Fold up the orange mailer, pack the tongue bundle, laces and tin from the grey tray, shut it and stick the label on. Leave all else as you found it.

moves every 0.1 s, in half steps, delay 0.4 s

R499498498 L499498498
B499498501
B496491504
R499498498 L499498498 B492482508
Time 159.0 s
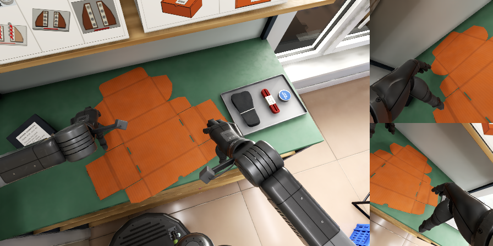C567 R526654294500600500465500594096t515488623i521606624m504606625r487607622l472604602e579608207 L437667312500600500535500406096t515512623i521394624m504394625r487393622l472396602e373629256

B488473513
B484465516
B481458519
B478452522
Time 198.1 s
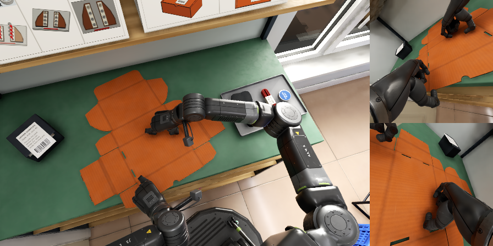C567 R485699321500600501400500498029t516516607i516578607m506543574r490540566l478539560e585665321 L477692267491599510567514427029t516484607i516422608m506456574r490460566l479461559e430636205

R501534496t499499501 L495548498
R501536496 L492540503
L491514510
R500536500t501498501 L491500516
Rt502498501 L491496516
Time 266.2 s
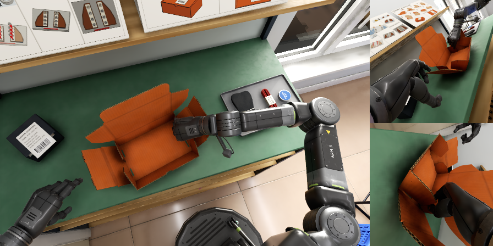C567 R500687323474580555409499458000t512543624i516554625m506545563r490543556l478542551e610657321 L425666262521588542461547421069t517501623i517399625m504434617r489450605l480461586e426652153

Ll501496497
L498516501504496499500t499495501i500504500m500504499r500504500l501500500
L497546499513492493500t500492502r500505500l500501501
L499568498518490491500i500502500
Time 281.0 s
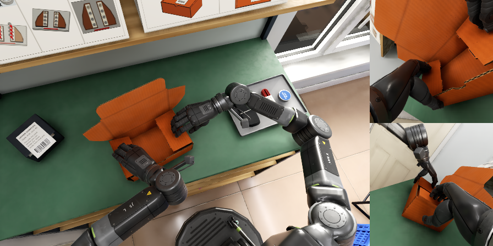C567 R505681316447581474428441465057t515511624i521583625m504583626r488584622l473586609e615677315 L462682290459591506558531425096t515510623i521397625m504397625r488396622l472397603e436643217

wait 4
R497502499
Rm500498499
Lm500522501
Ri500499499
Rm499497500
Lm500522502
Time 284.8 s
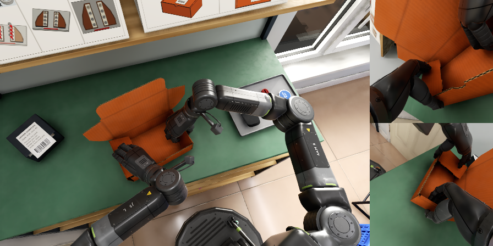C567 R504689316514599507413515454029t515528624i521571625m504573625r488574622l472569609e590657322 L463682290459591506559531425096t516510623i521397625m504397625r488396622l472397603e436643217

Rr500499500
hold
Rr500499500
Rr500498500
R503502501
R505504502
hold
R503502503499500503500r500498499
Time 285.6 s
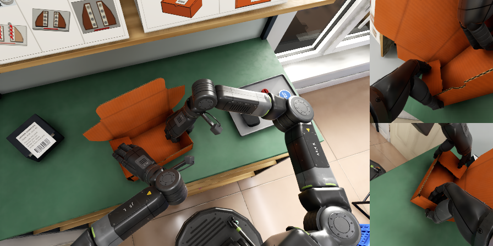C567 R503689316514599507413516454026t516531623i521571625m504572625r488571622l472567609e590657322 L463682290459591506559531425096t516510623i521397625m504397625r488396622l472397603e436643217

R506502504492500513500 Lm500518502
R506502504490500519500
R506500504492500513500r500499500
R503500501
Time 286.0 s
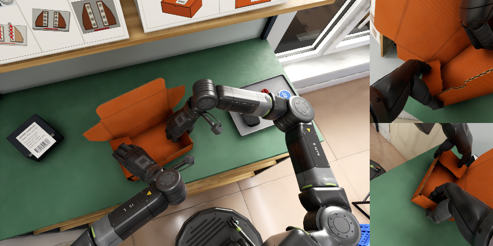C567 R504689316514599507413515454025t516531623i521571625m504572625r488571622l472567609e591658322 L463682290459591506559531425096t516510623i521397625m504397625r488396622l472397603e436643217

Ri500495499 Lm500518502
R497500499t500502500i500494499m500497499
Rt500503500i500493499m500496499l500499500
Rt500504499i499493499m501496499r500498499
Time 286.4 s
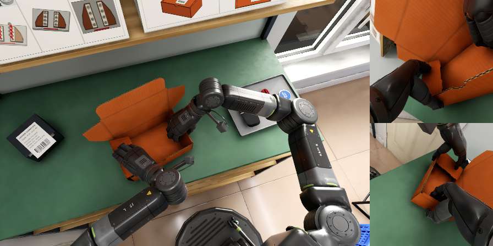C567 R504690317504600502412505453025t516531623i521571625m504572626r488571622l472567609e595660322 L463682290459591506559531425096t516510623i521397625m504397625r488396622l472397603e436643217

Rt500505499i499492499m501495499l500498500
Rt500506498i499491498
Rt501507498i500491498m500495499
Rt501508498i500490498m500495499l500499500
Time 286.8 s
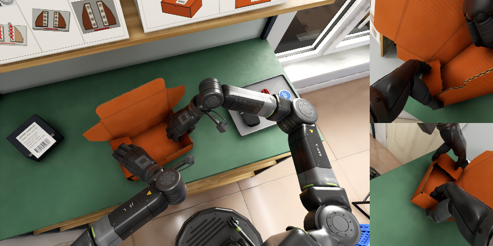C567 R504690317504600502412505453023t516533623i521570625m504571625r488570622l472567609e595661322 L463682290459591506559531425096t516510623i521397625m504397625r488396622l472397603e436643218

Rt501509498m500494499 Lm500517502
R500498500t501510497i500489497r500499500
Rt501512496i500488497m500493498l500498500
R500498500t501513496i500487497m500493498r500499500
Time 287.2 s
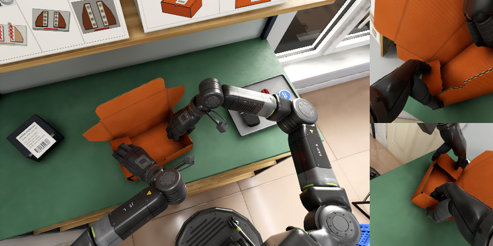C567 R504690317504600502412505453020t516534622i521568625m504569625r488569621l472565609e595661322 L463682290459591506559531425096t516510623i521397625m504396625r488396622l472397603e436643218

R503498501498500505500t502514496m500493498r500499500
R505500502492500513500t502515495i499487496m500492498r500498500l501497499 Lm501517502
R507500502487500524500t502516494i499485495
R507500502484500531500t502516494i499484495m500491497
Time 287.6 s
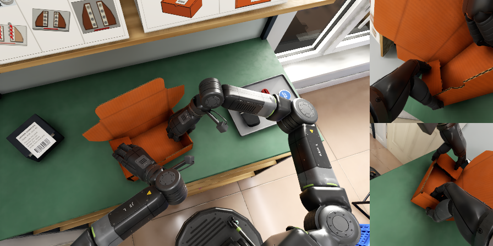C567 R504690317504600502412505453017t516535622i521567625m504568625r488569621l472565610e595661322 L463682290459591506559531425096t516510623i521397625m503396625r488396622l472397603e436643217

R508500504481500535500t502517493r500498500 Lm501517503
R506500504483502529500
Rt503518493i499484495m501491497r500497499l501496499
R500496500498502507500t503519493i499483495r500496499
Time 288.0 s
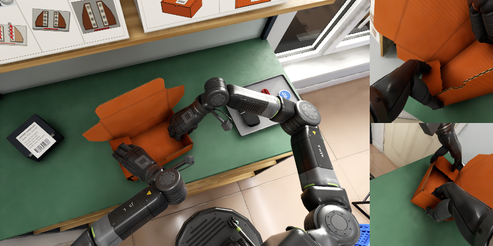C567 R505690317493600496412492453015t515537622i521566625m504567626r488568621l472565609e599663321 L462682290459591506559531425096t516510623i521397625m504396625r488396622l472397603e436643217

R498496501
Rt504520491i500482494m500490496
Rt504522491
hold
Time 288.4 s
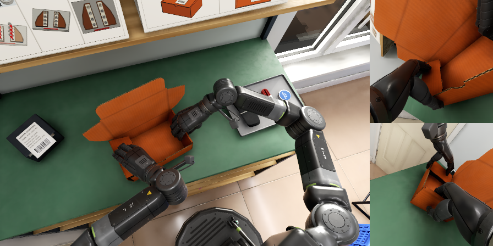C567 R505690317479597488415475454013t515538622i521565625m504566626r488568621l472567610e606669319 L463682290459591506559531425096t516509623i521397625m504396625r488396622l472397603e436643217

Rt504523490i499481493r500496499
R500498500496502506500t505524489m501490496
R503502501490502519500
R503506503485502531500t505525488i499480492m501489495r501495499
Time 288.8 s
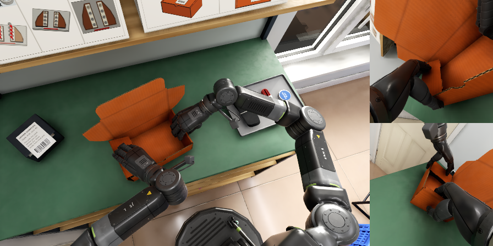C567 R505690317478597488415475454012t515538622i521565626m504566626r487567621l472567609e606669319 L463682290459591506559531425096t516509623i521397625m504396625r488396622l472397603e436643217

R504510505482502534500t505526487i499479491
R504514505483504529500 Lm500518503
R501520504490504519500t504524489r500494498 Lt502496501
R501524504i499479492l500493499e519516489
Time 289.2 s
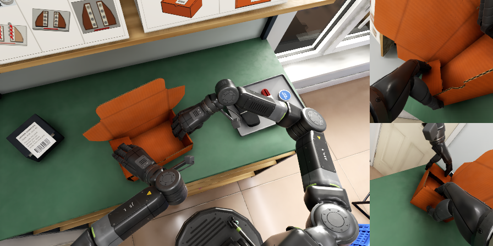C567 R505690317472595484417467455010t515539622i521564626m504565626r487566621l472567609e608671319 L463682290459591506559531425096t516509623i521397625m504396625r488396622l472397603e436643217

Rt504527487l501496500e518512491 L490528495
hold
R501524504493506509500 L490530495
Ri498479492l500497500 Lm499519502
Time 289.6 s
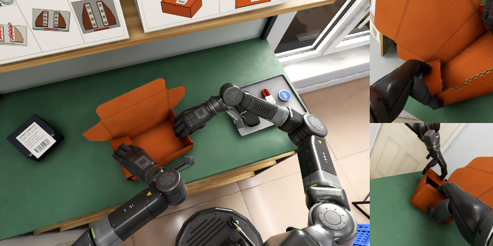C567 R505691317459589478423454456011t516539621i521565625m504565626r488566622l472570609e611677316 L463682290459591506559531425096t516509623i521397625m505395625r488396622l472397603e436643217

hold
hold
R499522504l501497500 Lm500520502
Lm500520502
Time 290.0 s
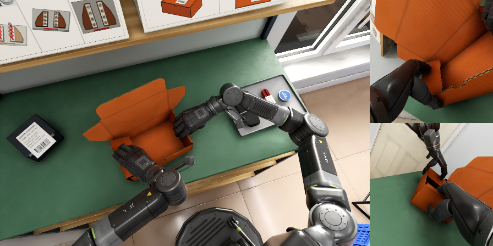C567 R505691317459589478423454457010t516540620i522565625m504565626r487566622l472572609e612677316 L463682290459591506559532425096t516509623i521397625m504395625r488396622l472397603e436644218

Rt504524489i500479493m500490496r501495498
R499524504t503517494i500484495m500492497r501496499l501498500
R499526504t502510498i500488497m500494498r500497499 Lm500521502
R499530503496504506500t501506500i499490498m500495498
R499534503t501503501i499491498m500496498r500497499l500498500
R499538503498502501500t501501500i500492498r500498499
R499542504499502498500t501501501i500493499m500497499
R499544504t501501500
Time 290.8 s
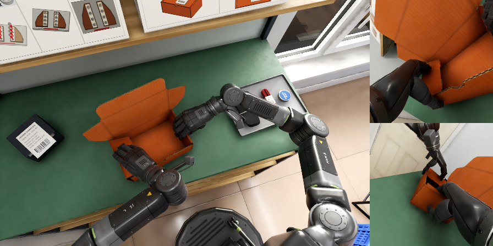C567 R505691317459588478423453457011t515540620i521566625m504566626r487568622l472575609e612677316 L463682290459591506559531425096t516509623i521397625m504395625r488396622l472397603e436644218

R499544504499502496500t500500501i500494499r500499500 Lm500522501
R501542504
Rt500501500i500494499m500499499 Lt501496501
Rl501498501
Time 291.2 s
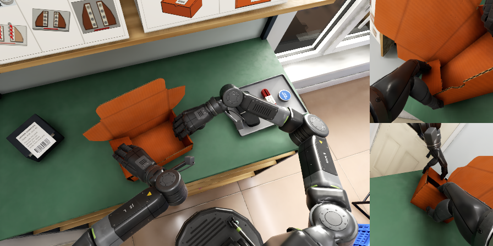C567 R505692317459589479422455457015t515536622i521566625m504565625r487567621l472575609e612677316 L463682290459591506559531425096t516509623i521397625m504395625r488396622l472397603e436644218

Lt501496501m499523502
Rm500499500l501498500
Rl501499500
hold
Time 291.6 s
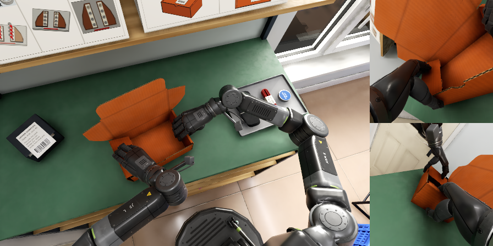C567 R505693317460590481421456457017t515533623i521566625m504565625r487566621l472575609e612677316 L463683290459591506559531425096t516509623i521397625m504395625r488396622l472397603e436644218

Rt500502500l500498500
Rl500498500
R504530505t501504499i499493499 Lm499523502
R504518505t501511497i499490498m500497499r500498500l501497501 Lm499524502
